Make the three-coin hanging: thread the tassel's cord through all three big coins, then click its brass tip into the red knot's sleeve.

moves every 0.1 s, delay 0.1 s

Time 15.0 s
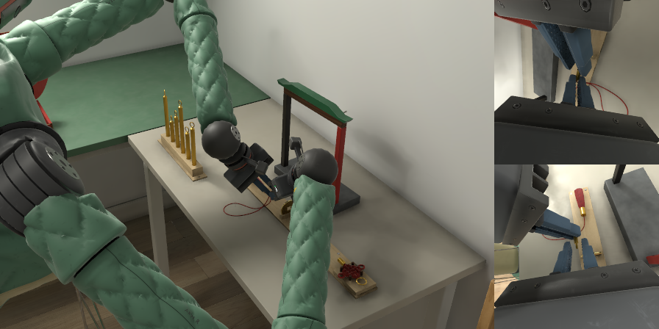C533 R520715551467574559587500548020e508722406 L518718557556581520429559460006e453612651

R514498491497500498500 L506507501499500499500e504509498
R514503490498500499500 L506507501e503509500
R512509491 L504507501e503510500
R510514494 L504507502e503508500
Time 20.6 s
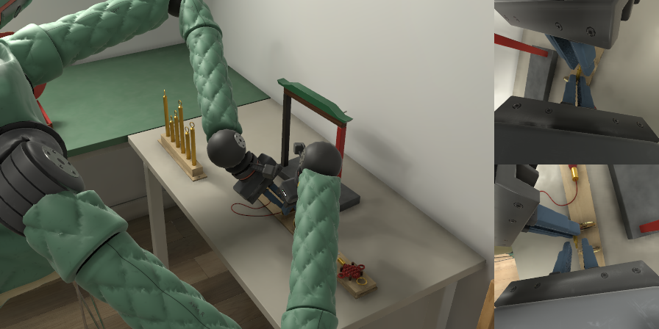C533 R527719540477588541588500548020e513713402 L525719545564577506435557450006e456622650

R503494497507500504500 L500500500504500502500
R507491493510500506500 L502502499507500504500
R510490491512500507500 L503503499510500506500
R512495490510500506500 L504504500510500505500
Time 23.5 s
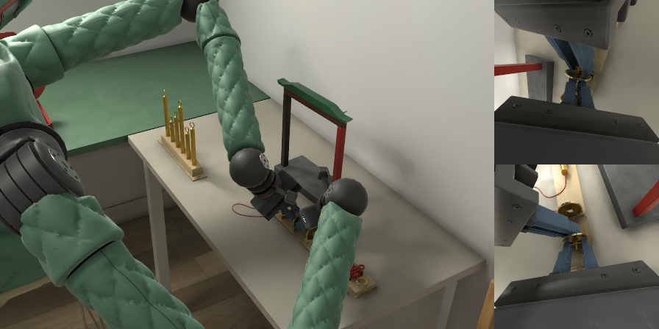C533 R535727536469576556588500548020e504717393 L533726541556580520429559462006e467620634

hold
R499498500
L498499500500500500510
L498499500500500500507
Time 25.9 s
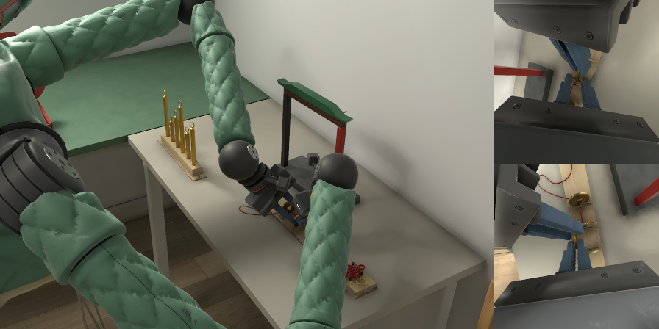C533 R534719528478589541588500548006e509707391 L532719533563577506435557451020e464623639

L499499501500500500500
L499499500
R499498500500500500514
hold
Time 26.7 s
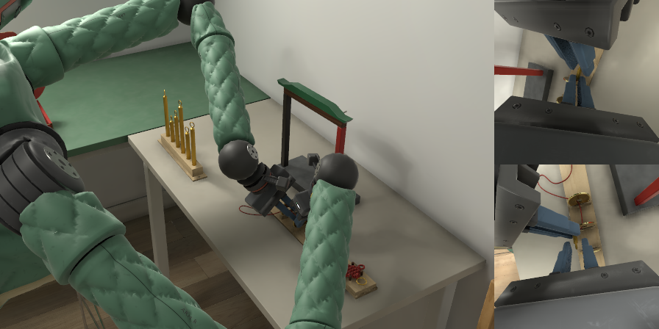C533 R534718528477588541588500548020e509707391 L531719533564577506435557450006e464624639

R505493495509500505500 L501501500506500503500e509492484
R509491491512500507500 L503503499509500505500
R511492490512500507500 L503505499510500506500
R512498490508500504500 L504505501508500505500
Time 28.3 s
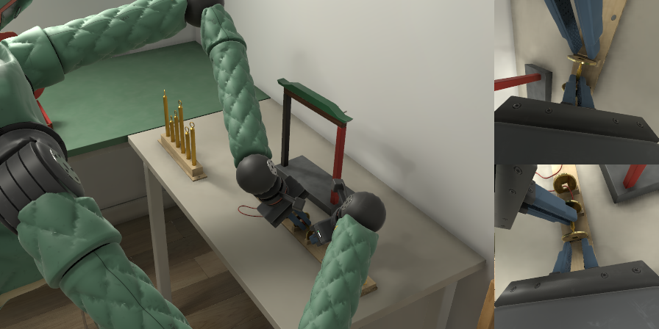C533 R542727523469577556588500548020e501712384 L537726534555581520429558461006e471621628

R498499502 L503499494
R498499502 L504499491501500500500
L504499490e508503486
L504498492
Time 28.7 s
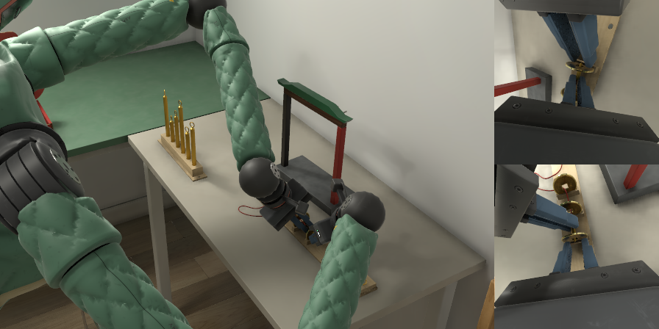C533 R542727524469577556588500548020e501712384 L538726531555581521429559462006e472621625

L503498493
hold
hold
R498498501500500500480
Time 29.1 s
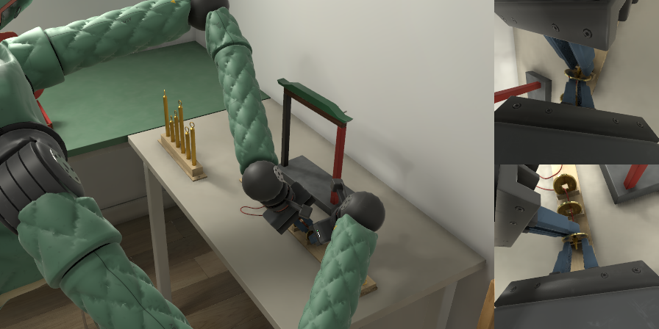C533 R542727524469577556588500548020e501712384 L540726529555581521429559462006e474621622

hold
hold
hold
L499498500500500500510
L499498500500500500507
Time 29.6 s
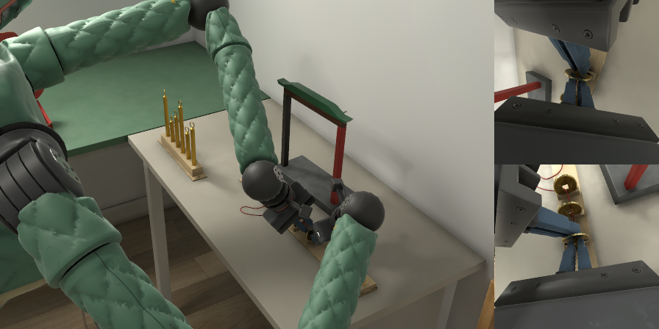C533 R542727524469577556588500548006e501712384 L540726529555581521429559462006e474621622

hold
hold
R499499500 L497500500
R501499498 L495495500
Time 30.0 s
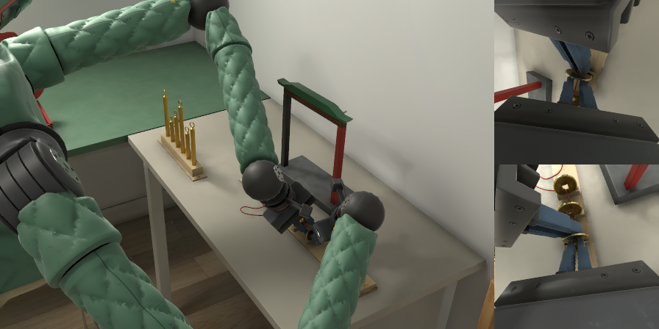C533 R542727524469577556588500548006e501712384 L540726529555581521429559462013e474621622

R502499495 L491490499500500500508
R503499492 L489485498
R504498490 L489483495
R503495489 L493485491
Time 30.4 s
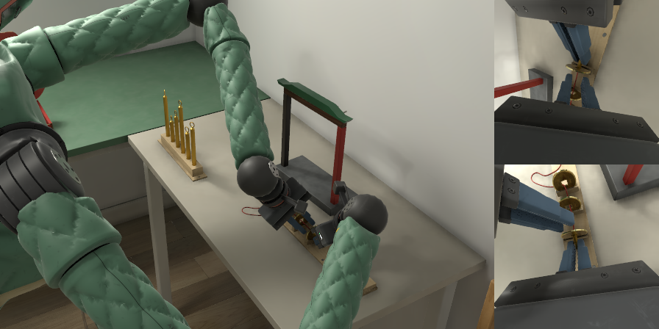C533 R543727521469577556588500548006e500712383 L537722528555581521429559462021e473619623

R501493489 L499491488
R500491488 L505496485499500500500
R499490488 L509499483
R499490490 L510502485499499499500e509508485
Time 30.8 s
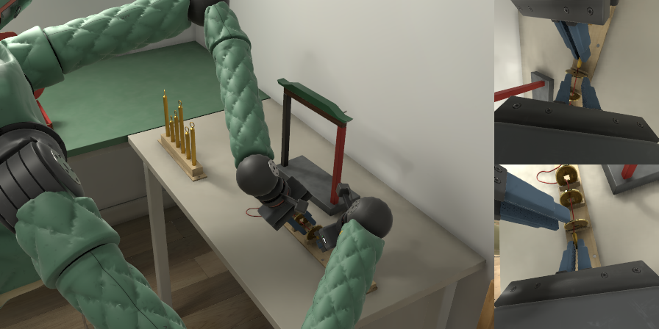C533 R544725516469577556588500548006e499709379 L537719522555581521429559462020e474617620

R499492493 L510504489
R498495496 L509504494
L506504496
hold
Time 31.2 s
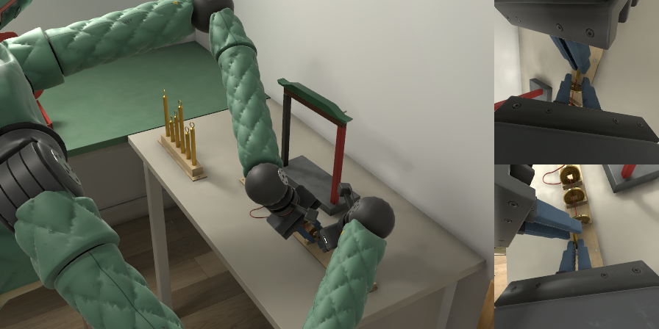C533 R544723513469577556588500548006e499706376 L542721518556581521429559461020e477619614

L500499500
L499498501500501500480
hold
hold
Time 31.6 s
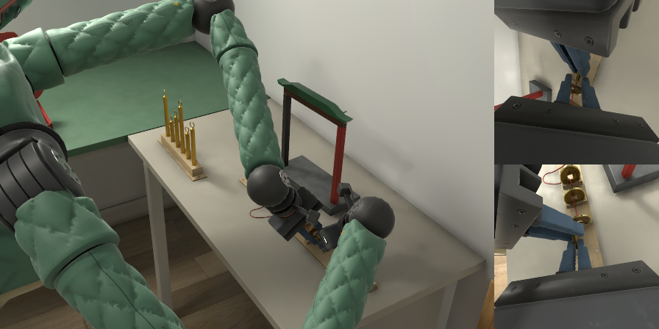C533 R544723513469577556588500548006e498706376 L542722518556581520429559461009e477620614

hold
R499499500500500500514
hold
hold
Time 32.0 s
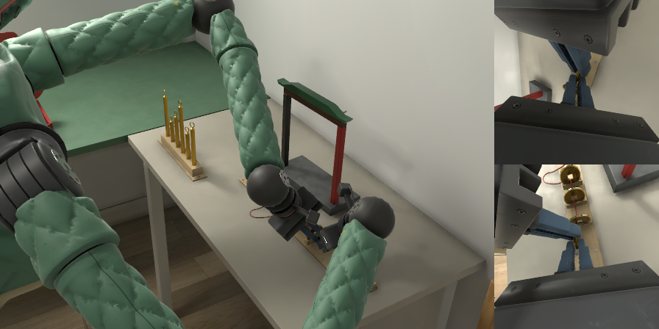C533 R544723513469577556588500548020e499706376 L542722518556581520429559462006e477620614

hold
R499498500500500500514 L499499500
R501496496 L499500499
R504495490 L500500499
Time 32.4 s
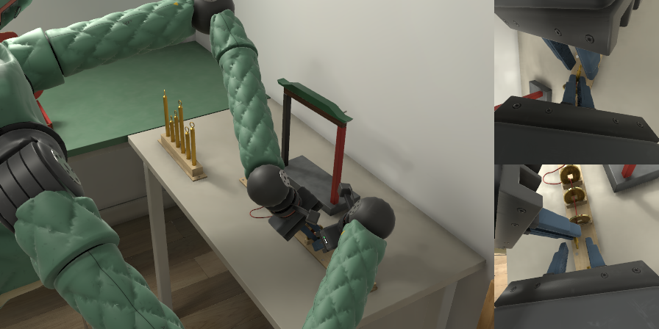C533 R544723513469576556588501548034e498706376 L542722518556581520429559461006e477620614

R508494484 L503502497
R510494482 L505505496
R511495483 L506507494
R512498485 L507508494
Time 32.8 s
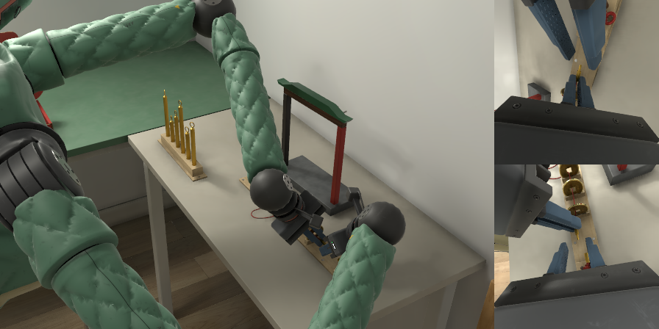C533 R548721506469576556588501548034e497703372 L544724516556581520429559461006e478622612

R513500487 L507507494
R513501489 L507506495
R510500491 L505504496
R507500494 L503503497
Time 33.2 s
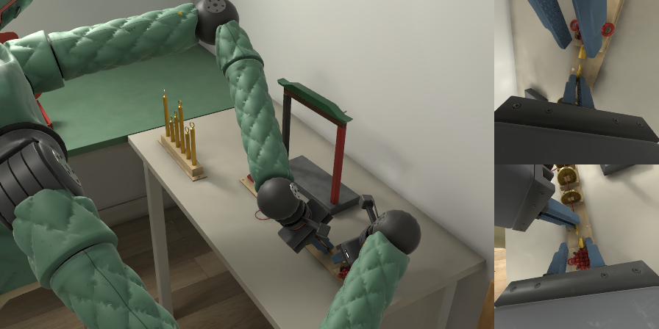C533 R554722501469576556588501548034e497700370 L548728513556581520429559461006e480625609

R503499497
hold
R499498500
hold
hold
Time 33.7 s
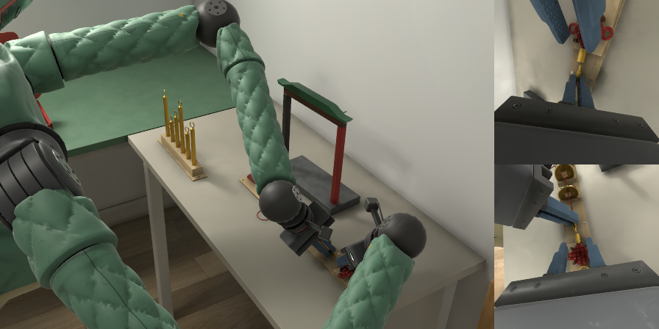C533 R555722499469577556588501548034e497700370 L549728513556581520429559461006e480626608

L499499500
L500499499
L501498498499501500500
L502498498
L502498498
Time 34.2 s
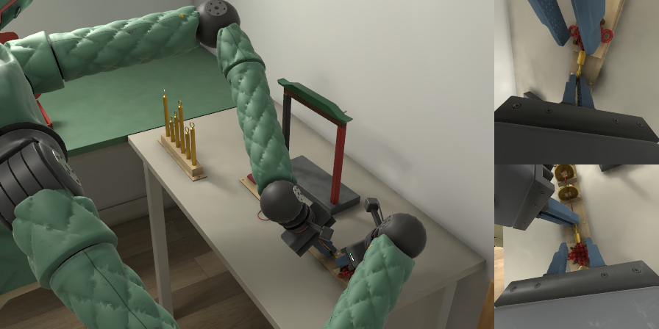C533 R555722499469577556588501548034e496700369 L549729512556581519429558462006e480626608

L501498496
L500498495
L501498494499501499500
L502498492
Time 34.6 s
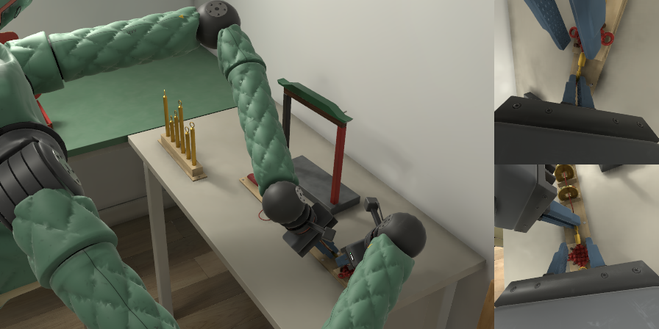C533 R555722500469577556588501548034e497700370 L550729512556581520429559461006e481627606

L503498491
L503498491499502499500
L502499491e502503495
L502499491498502499500
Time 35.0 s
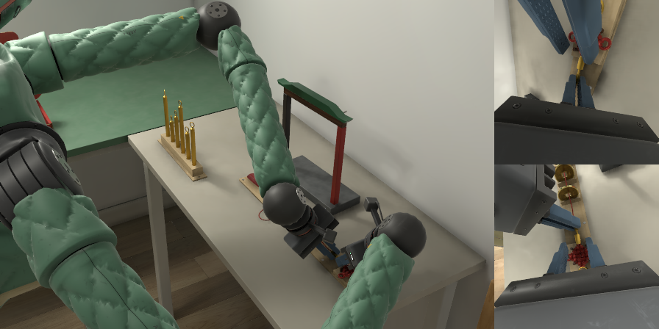C533 R555722499469577556588501548034e496700369 L551728510556580520429559462006e481626605

hold
L502499492
hold
hold
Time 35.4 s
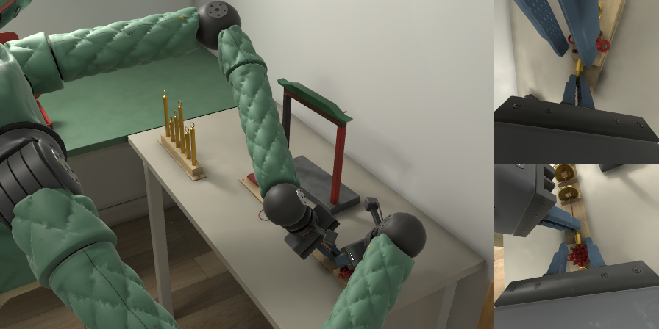C533 R555722499469577556588501548034e496700369 L551728509556580520429559462006e482626604

hold
L500499496
L499499499499501499500
L498499501
L497499502499500500500
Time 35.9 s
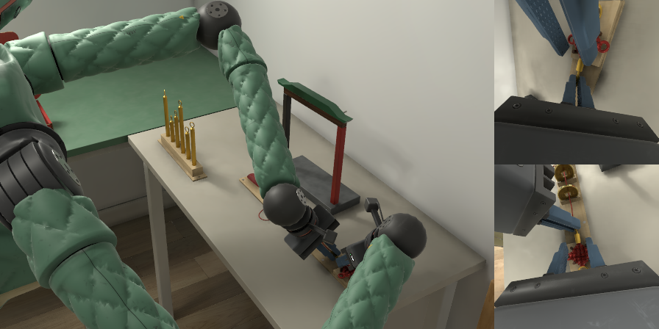C533 R556722499469577556588501548034e496700369 L551728509556580520429559462006e482626604

L497499502497501499500
L498498502495503498500
L498498502495504497500
L498498501496503497500
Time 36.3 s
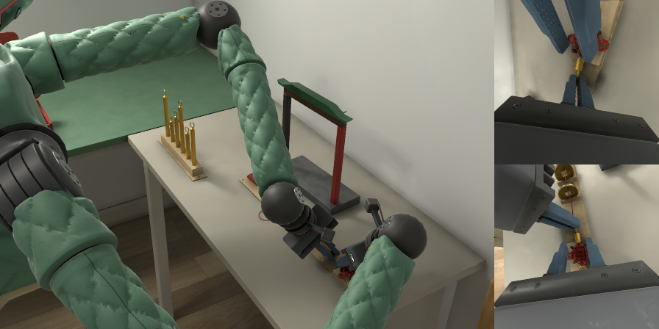C533 R556722499469576556588501548034e496700369 L551728510558580515429559461006e480627608

L499498501497502498500
L499498500
hold
hold
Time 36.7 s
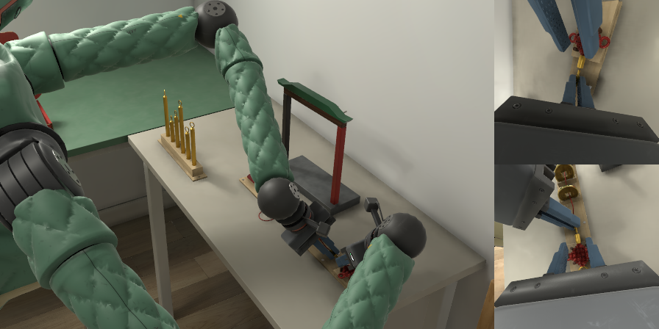C533 R555722499469577556588501548034e496700369 L550728510560579510429559461006e479628612

L499498499
L499498499498501499500
L500499498498502499500
L501499498498502499500
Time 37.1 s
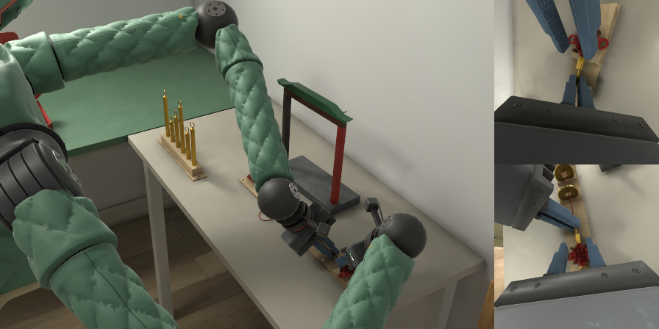C533 R555722499469576556588501548034e497700369 L551728510561579509429559461006e479629612

L501498497
L501498497
L500498497
L500499496
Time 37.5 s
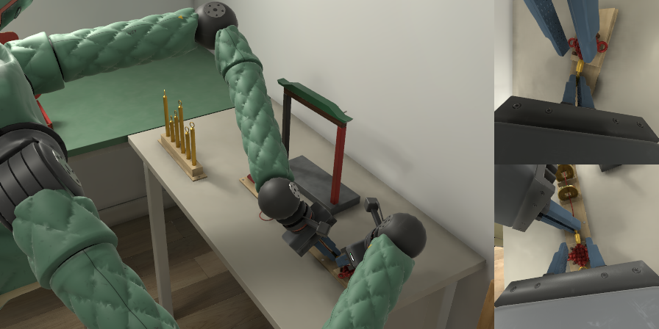C533 R555722499469577556588501548034e497700369 L551728509561579507429559461006e479629612

L501498495
L501498494
L501498493499501499500
L502498492
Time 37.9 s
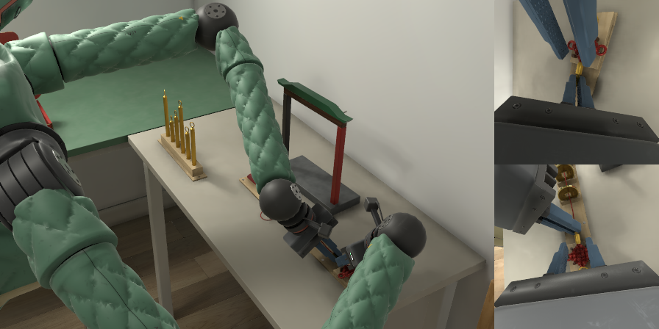C533 R555722499469577556588501548034e497700370 L552728508561579507429559461006e480630611

L501498492498502499500
L501498493
hold
hold
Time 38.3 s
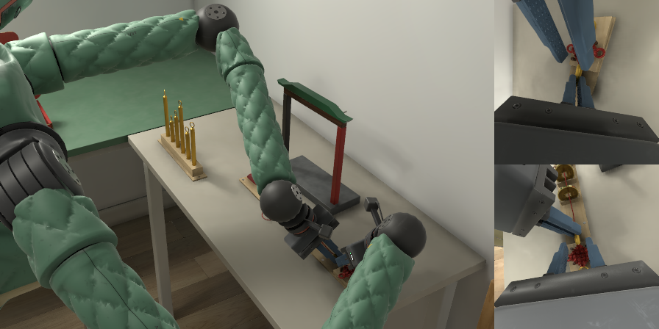C533 R555722499469577556588501548034e496700369 L552728507561579507429559461006e480630610

hold
hold
hold
hold
L499498497
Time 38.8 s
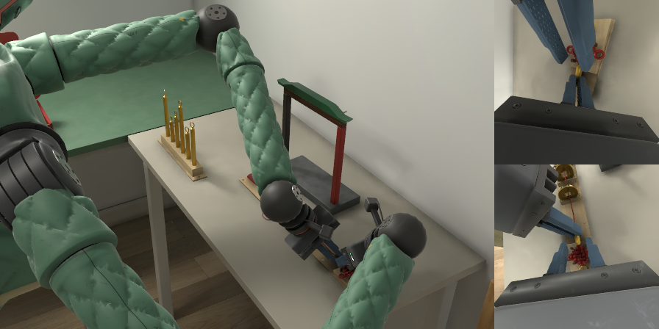C533 R555722499469577556588501548034e496700369 L553728506562578506429559461006e480630610

L498499498500501500500
L498499500e501502498
L498499502500500500500e501501498
L498498503
L497498504
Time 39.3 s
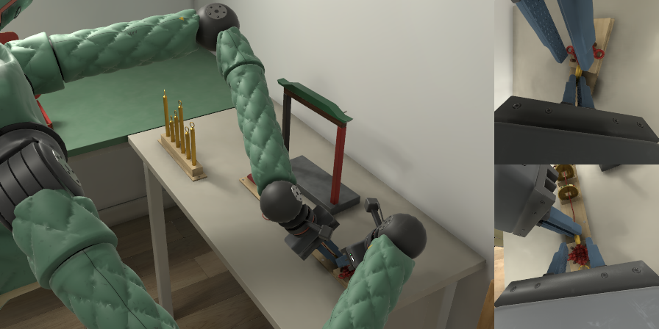C533 R555722499469576556588501548034e496700369 L552728506562578506429559461006e480629610

L498499503500499500500
hold
L499498500
hold
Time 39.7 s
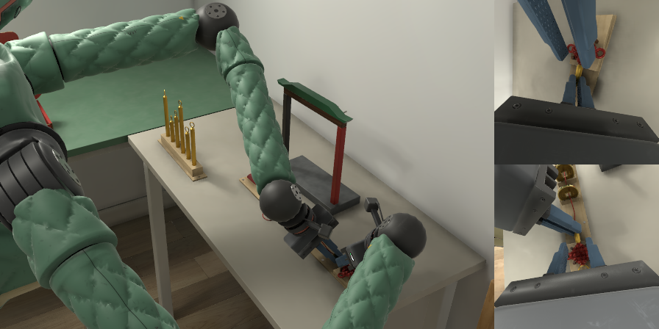C533 R555722499469577556588501548034e496700369 L552728507562579507429559461006e480629611

hold
hold
hold
L498498501
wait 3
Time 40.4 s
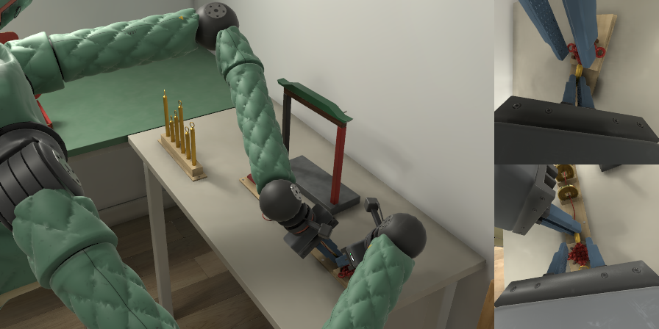C533 R555722499469577556588501548034e496700369 L552728507561579507429559461006e480629611

L498499501
L498499502
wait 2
L499498500
hold
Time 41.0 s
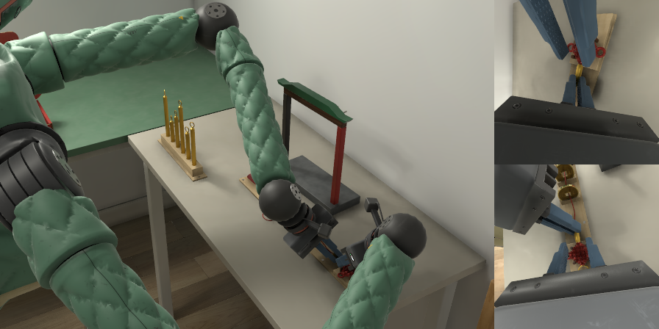C533 R555722499469577556588501548034e496700369 L552728507562578506429559461006e480629611

hold
hold
L498498501500500500510
L498498501500500500507
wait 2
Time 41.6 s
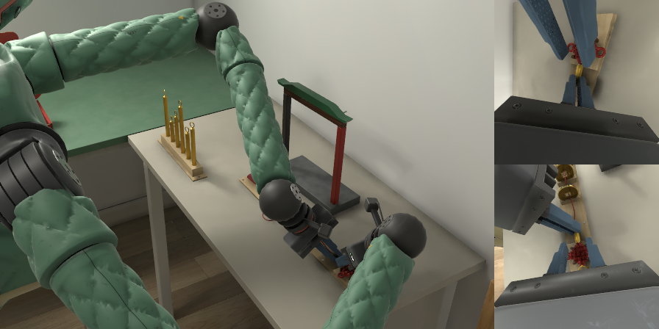C533 R555722499469577556588501548034e496700369 L552728508561579507429559461009e480629611

R499497499 L498498500
R499495497 L496494499
R499492492 L491488498
R499487486 L485481497
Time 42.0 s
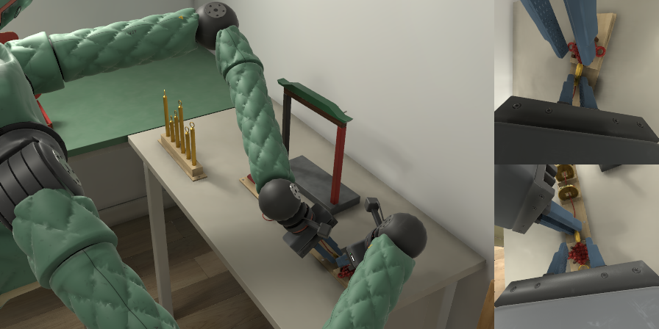C533 R556721499469577556588501548034e496699369 L551728507561579507429559461013e480629611

R499481480 L479475495500500500537
R499478476 L473472493
R499476474 L468474491e498484499
R500476473 L465477491e499485495
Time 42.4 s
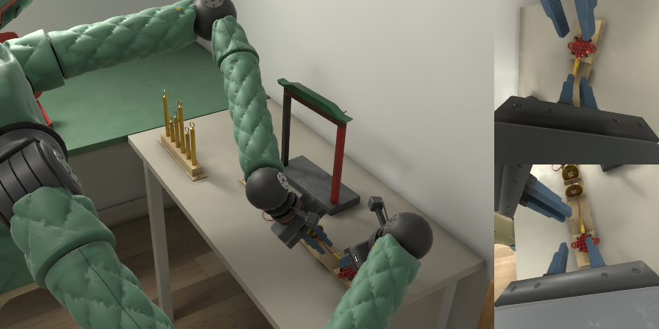C533 R556715491469577556588500548034e494692363 L543718505561579507429559461013e478623613

R500477474 L465480491
R500483481 L472485493
R500487487 L481490496
R499493493 L489495498
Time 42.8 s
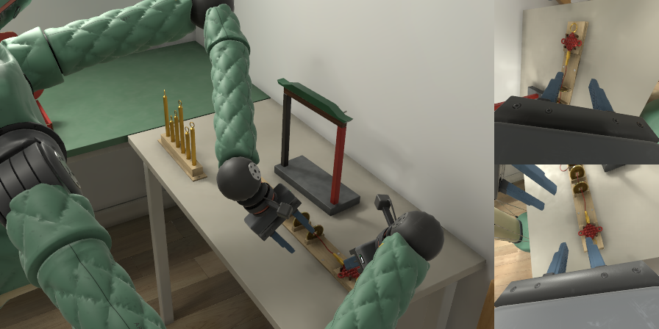C533 R556706480469577556588500548034e490682355 L529710502562579507429559461050e477616612

R499495497 L494497499
hold
hold
hold
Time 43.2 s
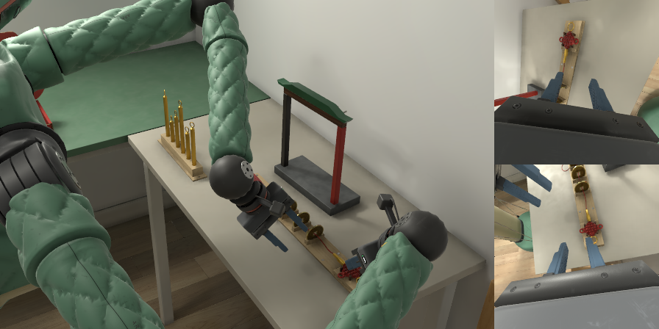C533 R556704478469576556588501548034e490680354 L527709501561579507429559461050e477616612

hold
hold
hold
hold
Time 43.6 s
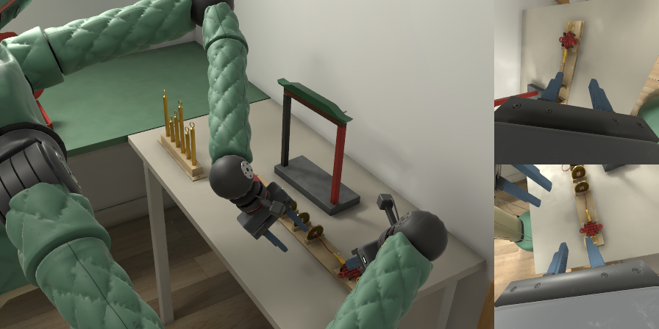C533 R556704478469577556588501548034e490680354 L527709501561579507429559461050e477616612

hold
hold
hold
hold
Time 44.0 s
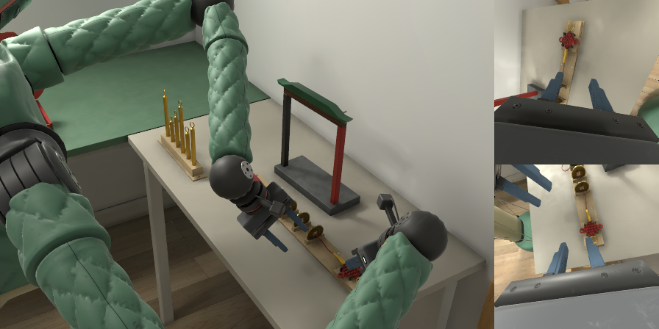C533 R556704478469577556588501548034e490680354 L527709501561579507429559461050e477616612

done
